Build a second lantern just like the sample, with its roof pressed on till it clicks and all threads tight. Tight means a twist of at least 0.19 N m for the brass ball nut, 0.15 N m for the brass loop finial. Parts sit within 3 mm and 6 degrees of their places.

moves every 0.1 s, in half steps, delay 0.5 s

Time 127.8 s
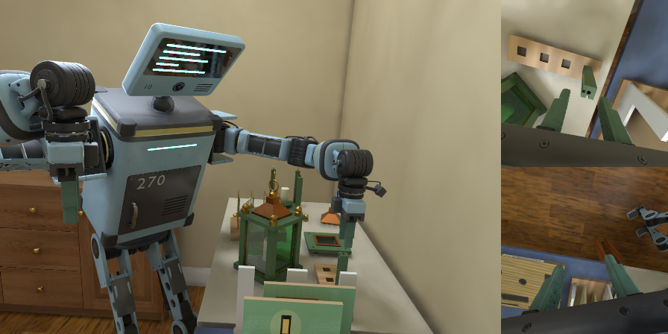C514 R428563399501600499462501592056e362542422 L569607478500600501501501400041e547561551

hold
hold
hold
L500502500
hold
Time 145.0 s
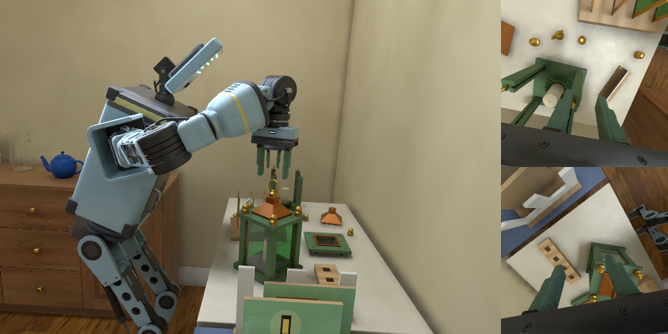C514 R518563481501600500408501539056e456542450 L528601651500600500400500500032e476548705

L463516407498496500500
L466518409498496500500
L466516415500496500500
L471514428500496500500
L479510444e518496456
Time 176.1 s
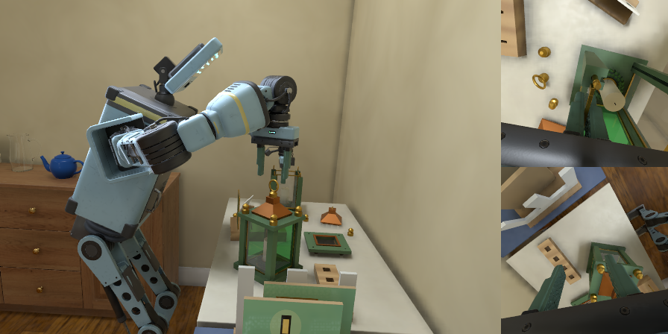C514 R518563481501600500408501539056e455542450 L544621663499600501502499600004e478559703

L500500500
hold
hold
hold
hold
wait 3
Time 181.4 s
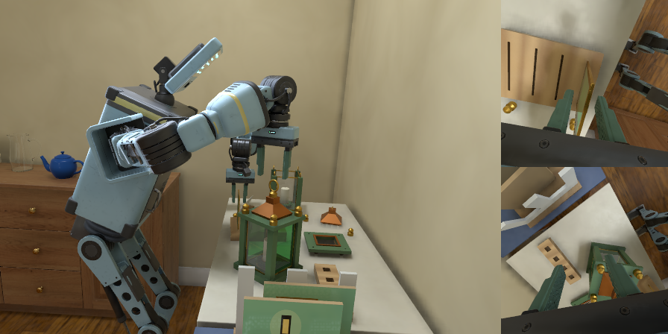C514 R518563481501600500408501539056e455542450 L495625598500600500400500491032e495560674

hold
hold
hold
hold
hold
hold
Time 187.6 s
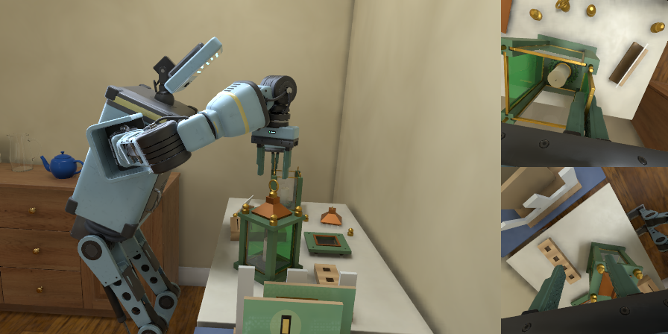C514 R518563481501600500408501539056e455542450 L533608674500600500400500503004e467552713

L500514500
L500508500
hold
hold
L500500500
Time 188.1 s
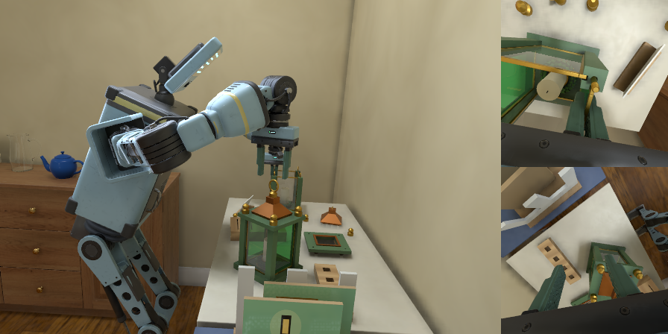C514 R518563481501600500408501539056e455542450 L533621674500600500400500503004e467557713

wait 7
L500500500500500500516
hold
hold
hold
hold
hold
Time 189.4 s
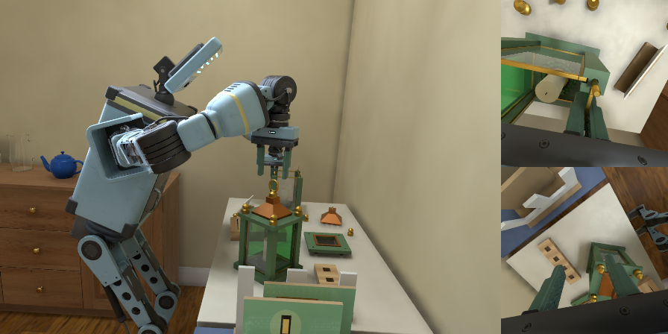C514 R518563481501600500408501539056e455542450 L533622674500600500400500503004e468558713

L500488500
L500474500
L500448500
L500426498
L505414484
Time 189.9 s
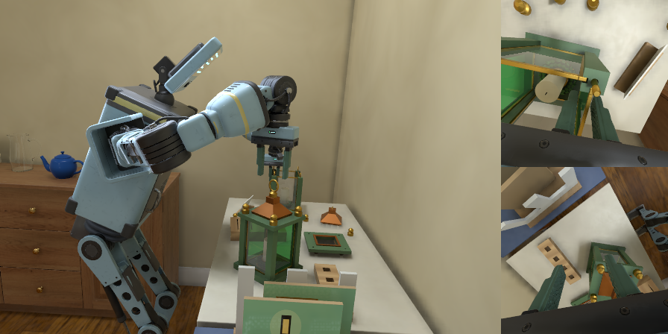C514 R518563481501600500408501539056e455542450 L533622674500600500400500503020e468558713

L507420467500500500540
L513452441
L517486418e546486458
L519510404e552492449
L521518398
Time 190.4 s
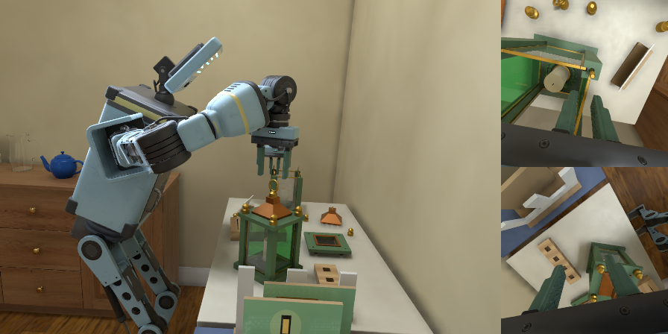C514 R518563481501600500408501539056e455542450 L533610673500600500400500503020e467555713

L521524398
L521524398500500500500
L521524400
L519522404500500500500
L515518420
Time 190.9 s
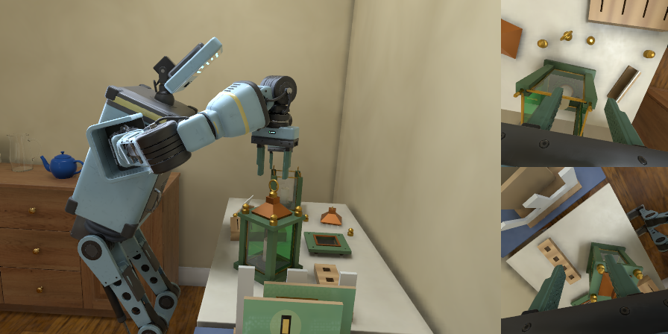C514 R518563481501600500408501539056e455542450 L538603651500600500400500503060e480550701

L512514437
L510510457
L506506473
L503502488
hold
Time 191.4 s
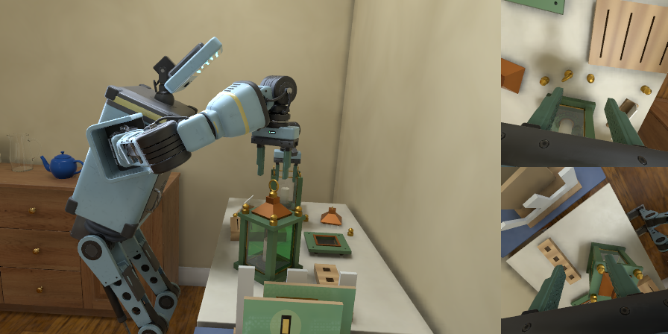C514 R518563481501600500408501539056e455542450 L544609625500600501400499503060e492553682

hold
B501499500
B508495501
B520487502
B531479502
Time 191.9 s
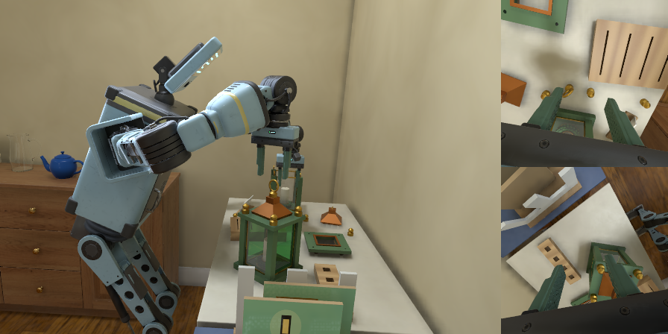C514 R518563481501600500408501539056e455542450 L545610618500600501400500503060e495554676

B536477502
L504504496 B531480502
B518488502
hold
hold
hold
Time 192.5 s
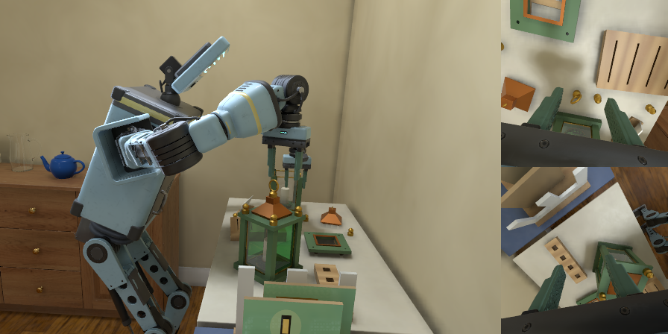C514 R530563473501600500408501538056e467542443 L556611611500600501400500502060e505554669

hold
hold
hold
hold
hold
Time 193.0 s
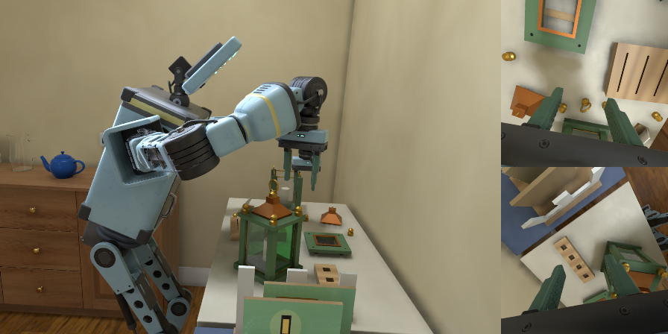C514 R534562471501600500407501538056e472542440 L560610609500600501400500502060e510554666

hold
hold
L501506492
L504514482
L509528463
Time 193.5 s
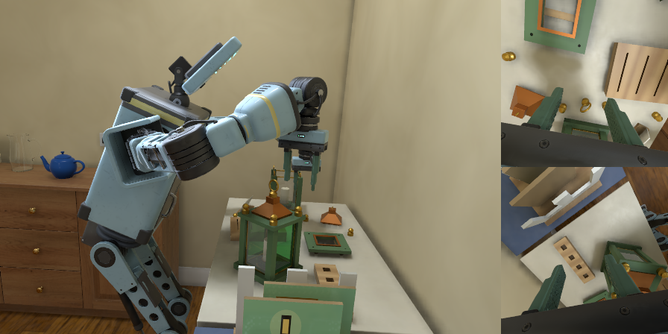C514 R534563471501600500408501538056e472542440 L560611609500600501400500502060e509554666

L511540447
L514550434
L517558426500498500500
L517562424
L516564428
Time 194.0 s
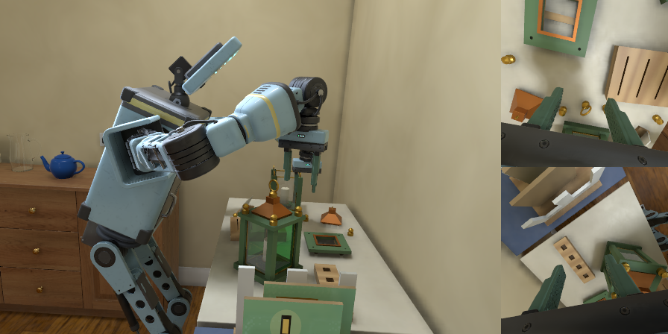C514 R535563471501600500408501538056e472542440 L561614605500600501400500502060e511555663

L513568441
L510570457
L506564475
L503554488
L501538494
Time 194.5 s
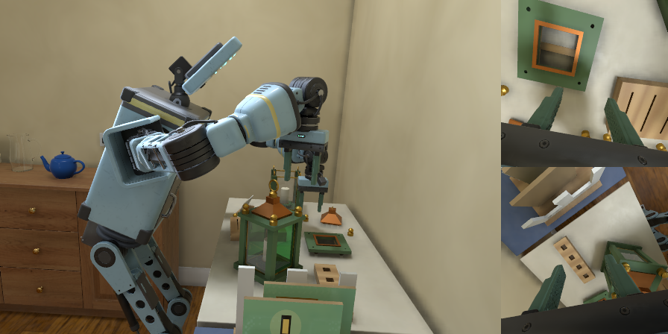C514 R535563471501600500408501538056e472542440 L566629586499600501400499501060e515564642

L502522498
L502510500
hold
hold
L498508500
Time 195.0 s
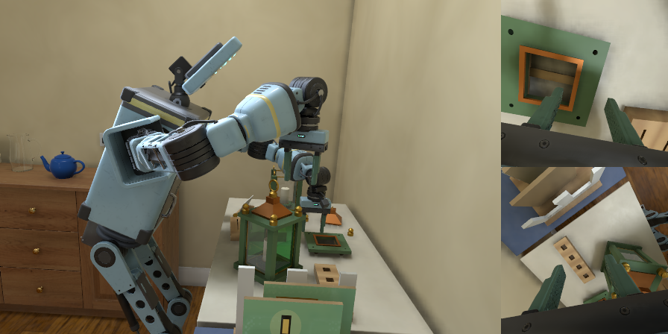C514 R535563471501600500407501538056e472542440 L567645579499600501400499501060e514573632

L498520500
L500532500
L500536500
L500532500
L500520500
L500510500
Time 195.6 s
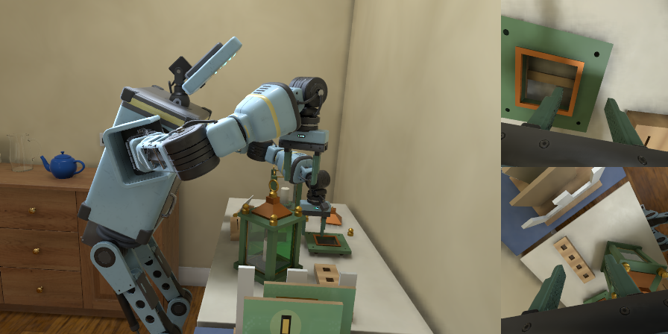C514 R535563471501600500408501538056e472542440 L567647579500600501400500501060e513575631

hold
hold
L500500500500498500460
L500500500500498500460
L500500500500500500460
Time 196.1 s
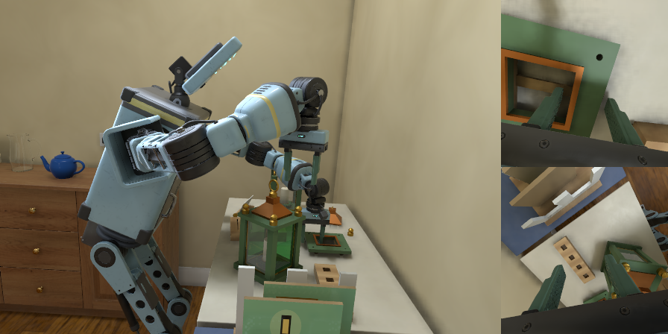C514 R535563471501600500408501538056e472542440 L567655579500600501400500501060e512578629

L500500500500500500460
L500500500500500500490
L500500500500500500490
L500500500500500500490
hold
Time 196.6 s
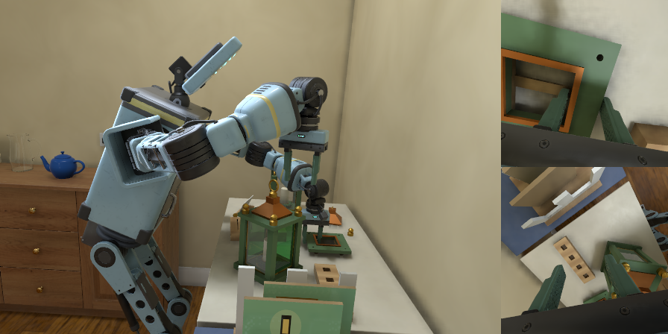C514 R535563471501600500408501538056e472542440 L567655579500600501400500501039e512578629

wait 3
L500488500
L500472500
L498446504
L495426512
L487414529
L476412542
L467420557
L462426568
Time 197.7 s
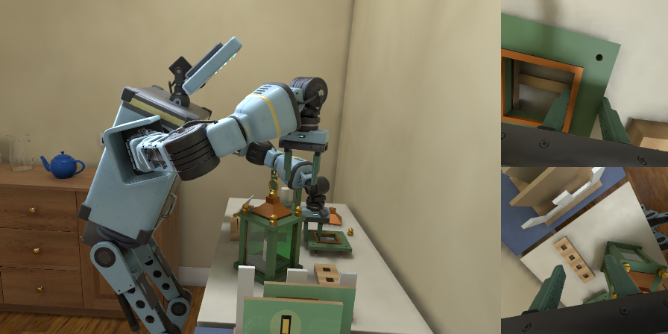C514 R535563471501600500408501538056e472542440 L567649580500600501400500500039e513575631

L458432572
L458432572
L458432572e473458583
L460432572
L463436576
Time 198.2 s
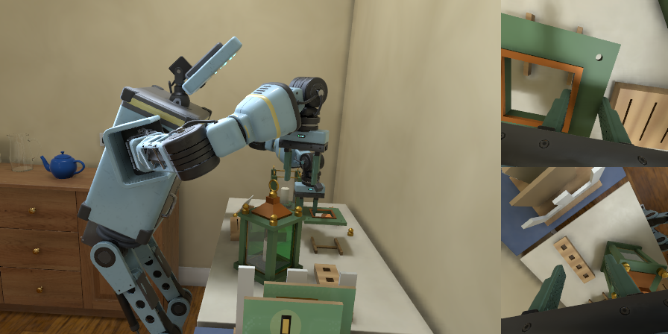C514 R535563471501600500408501538056e472542440 L560627592500600501400500500039e513563652

L467440581500502500500
L476446587
L482454594
L493462599
L503472602
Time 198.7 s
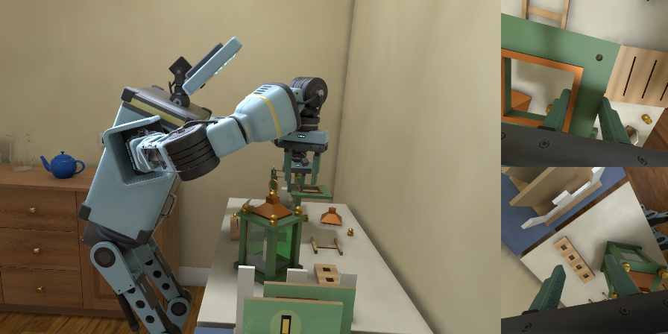C514 R535563471501600500408501538056e472542440 L549609611500600501400500500039e506553675

L511480601e458492544
L519488601e461494538
L525494602e467500531
L525500602e474506524
L525498594e480502518
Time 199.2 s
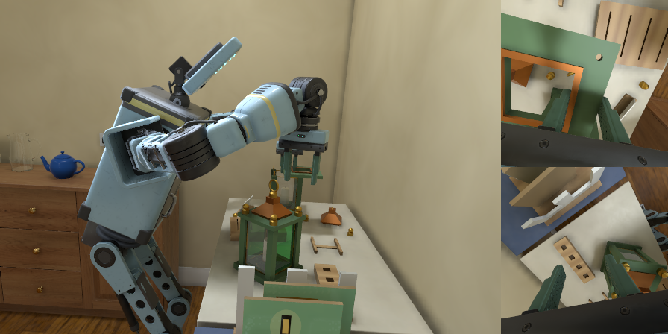C514 R535563471501600500408501538056e472542440 L545598637500600500400500501039e493550692

L524502582e483500514
L518512565
L512520547
L508522525
L503518510
